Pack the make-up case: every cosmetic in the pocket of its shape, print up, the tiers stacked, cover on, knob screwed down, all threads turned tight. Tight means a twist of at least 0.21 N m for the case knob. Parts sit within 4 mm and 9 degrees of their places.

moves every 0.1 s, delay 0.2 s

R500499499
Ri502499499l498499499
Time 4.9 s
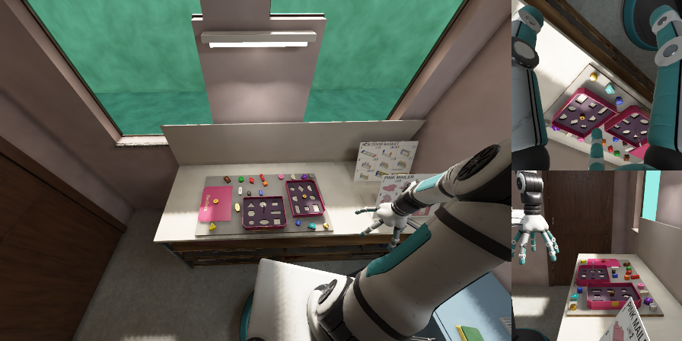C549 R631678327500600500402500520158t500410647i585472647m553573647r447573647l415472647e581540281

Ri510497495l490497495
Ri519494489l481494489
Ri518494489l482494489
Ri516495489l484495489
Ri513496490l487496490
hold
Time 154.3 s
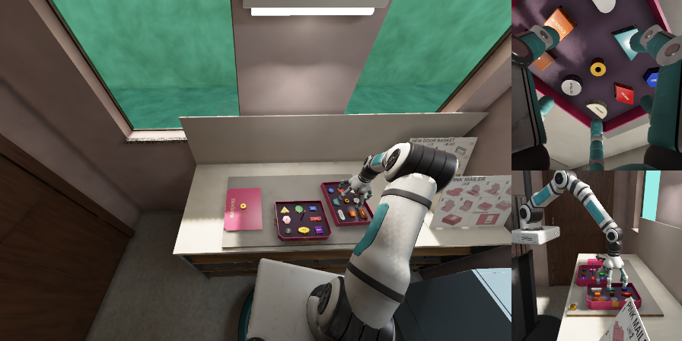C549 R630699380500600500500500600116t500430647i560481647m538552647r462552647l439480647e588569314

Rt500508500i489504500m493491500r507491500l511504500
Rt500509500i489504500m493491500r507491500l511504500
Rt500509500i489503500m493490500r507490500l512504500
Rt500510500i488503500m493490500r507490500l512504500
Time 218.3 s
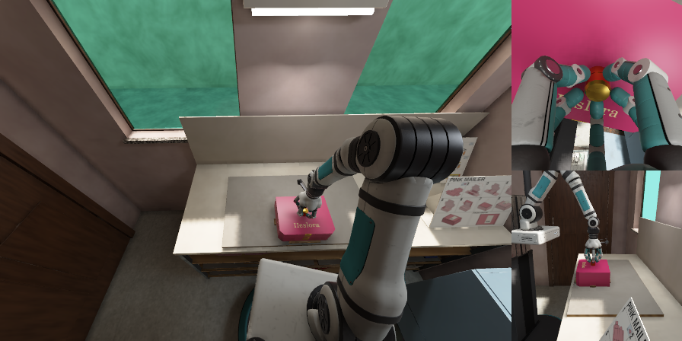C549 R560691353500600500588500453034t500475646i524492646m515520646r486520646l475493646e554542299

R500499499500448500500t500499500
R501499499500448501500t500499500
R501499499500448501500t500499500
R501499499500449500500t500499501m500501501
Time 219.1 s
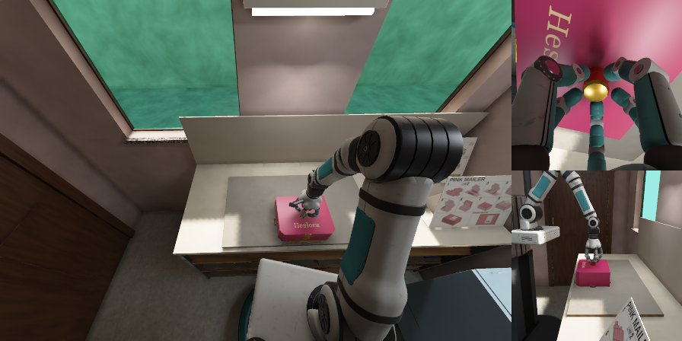C549 R560691353500600500544500590037t500473646i525492646m516522647r485521646l475492646e554542299

R500499499500448500500
R501499499500448500500
R501499499500449500500
R501499499500449500500
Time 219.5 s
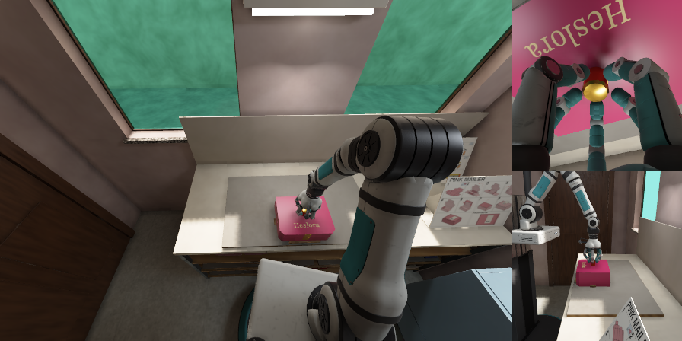C549 R559691353500600500457500590037t500473647i525492646m516522647r485521646l475492646e554542299

R500499499500448500500
R501499499500448500500
R501499499500448500500
R501499499500448500500
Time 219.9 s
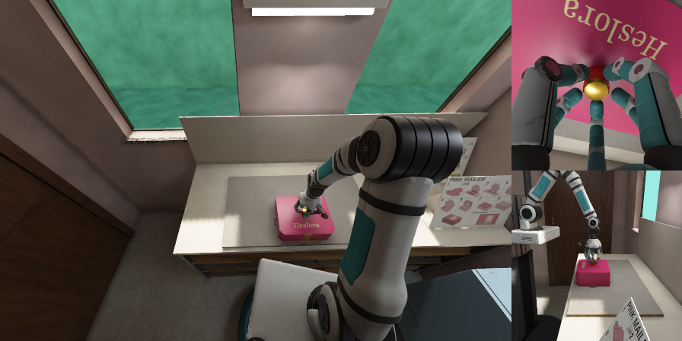C549 R559691353500600500409500542037t500473647i525492646m516522647r485521646l475492646e554542299

R500499499500448500500
R500500498500448500500
R501500498500448501500
R501499499500448501500
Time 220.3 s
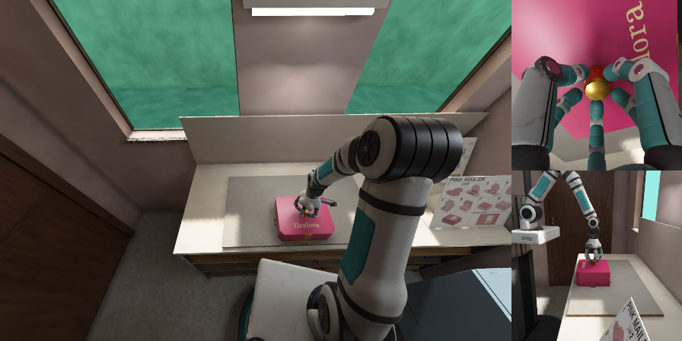C549 R559691353501600500410500456037t500473647i525492646m516522647r485521646l475492646e554542299

R501499499500449500500
R501499499501462500500
R501499499501483500500
hold
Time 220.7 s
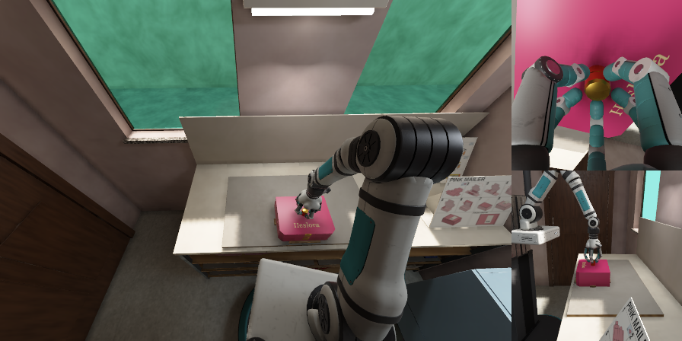C549 R560691353500600500460500409037t500473647i525492646m516522647r485521646l475492646e554542300

R500499499500500500500
Rt500501500m500499500
R501499499500502500500t500504500i497501500m498496500r502498500l503501500
R501499499500503500500t500505500i496501500m497495500r502497500l504501500
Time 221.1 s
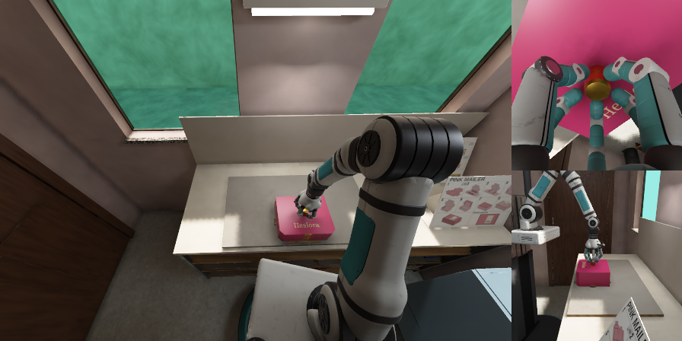C549 R559691353500600500474500403037t500473647i525492646m516522647r485521646l475492646e554542299

R501499499500505500500t500505500m497495500r502497500l505501500
R501499499500508500500t500505500i496502500m496495500r502496500l505501500
R500500499500520500500t500500499i500501500m499499499r503496500l505501500
R500500499500537500500t500500499r500501500l505501500
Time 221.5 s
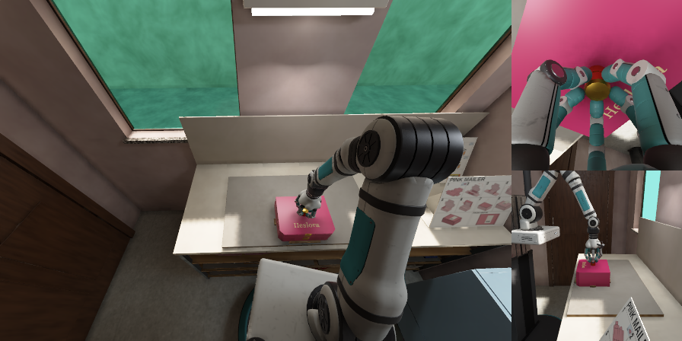C549 R560691353500600500468500405030t500478647i522492647m514518648r486519646l478493647e554542299

R501499499500548500500t500507497i493503497m494492496r504495497l506502497
R501499499500551500500t500515494i482506491m487484490r509487491l515505491
R501499498500551500500t500520490i473509484m482477483r515479485l523507484
R500498498501550500500t500520489i474509483m482477482r515479484l525507483
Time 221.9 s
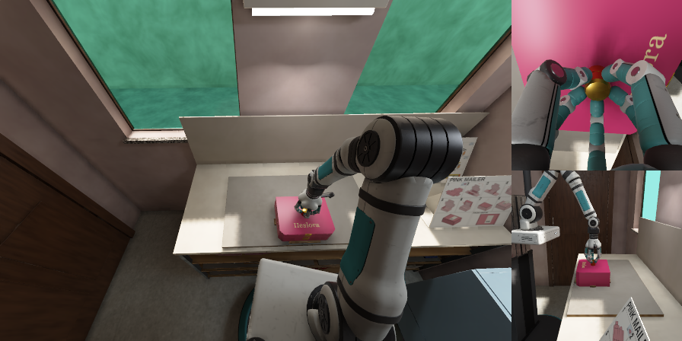C549 R560691353500600500421500439027t500479647i522492647m513517647r488518646l481494647e554542299

R500498499501550500500l524506484
R500498499500551500500i476510484m484478483r515481485
R500498499500551501500
R500498499501551500500l525506484
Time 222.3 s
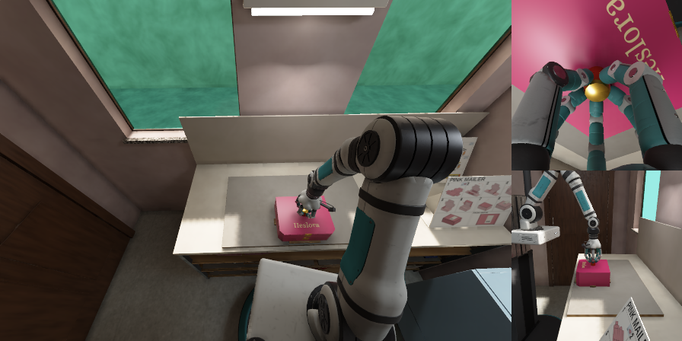C549 R560692353500600500401501511024t500480646i520492646m512516647r488516646l481495646e554542299

R500498499500546500500
R499498499500539500500
R499497499501535500500
R499497499501534500500
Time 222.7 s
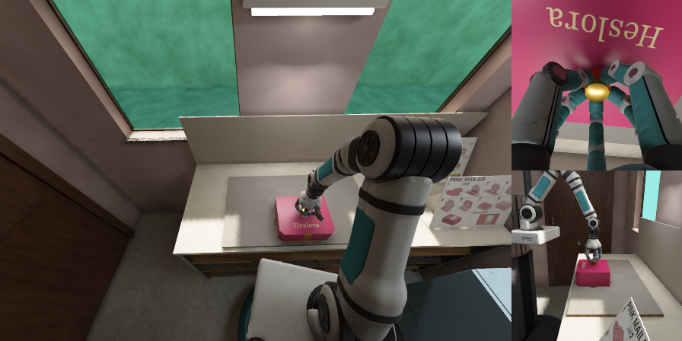C549 R560692353500600499433501574024t500480646i520492646m512516647r488516645l481495646e554542300

R500498499500534500500
R500497499500534500500i476511484r516482485l525505483
R499497499501534500500
R499497499501534500500
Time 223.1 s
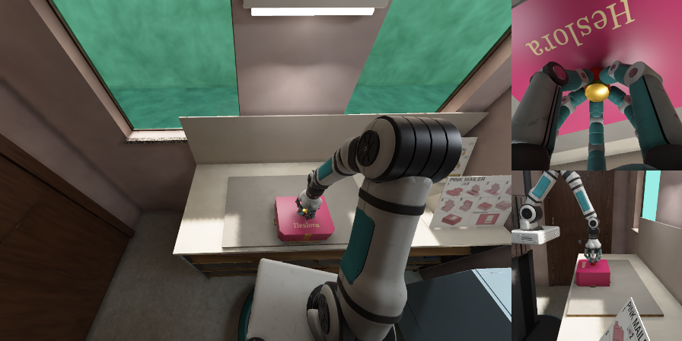C549 R560692353500600499479501598024t500480646i519492646m512516647r488516646l481495646e554542300

R499497500500534500500
R499497500500534500500
R500497500501534500500
R500497500501534500500i477512484r516481485l526503483
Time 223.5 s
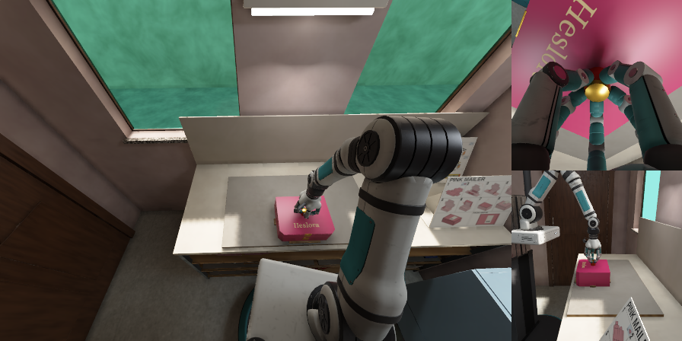C549 R560692353500600499531501595024t500480646i519492646m512516647r488516646l481495646e553542300

R499497500500535500500
R499497500500535500500
R499497500501534500500
R500497500501534500500i477516483m480480483r512479485l526499483
